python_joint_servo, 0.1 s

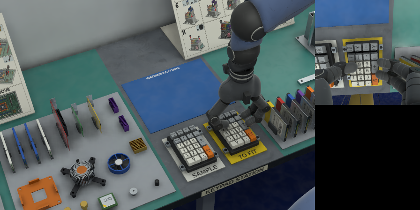R joints 117 18 -126 119 -55 10 -84, 631 -29 892, 0 -1 -100, 0 -100 1, 42, tips 0 -34 161, 15 30 162, -15 30 162. Torso joints 655. Camera -237 438 1964, 67 -19 -72, -31 -95 -3
arm.servo_j([2.038, 0.315, -2.198, 2.077, -0.968, 0.170, -1.468])
arm.gripper.move(0.042)
arm.move_thumb(0.000, -0.034, 0.161)
arm.move_index(0.015, 0.030, 0.162)
arm.move_middle(-0.015, 0.030, 0.162)
torso.move(0.655)

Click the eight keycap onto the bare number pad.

arm.servo_j([2.062, 0.319, -2.180, 2.078, -0.980, 0.200, -1.467])
arm.gripper.move(0.086)
arm.move_thumb(0.000, -0.058, 0.176)
arm.move_index(0.015, 0.051, 0.177)
arm.move_middle(-0.015, 0.051, 0.177)
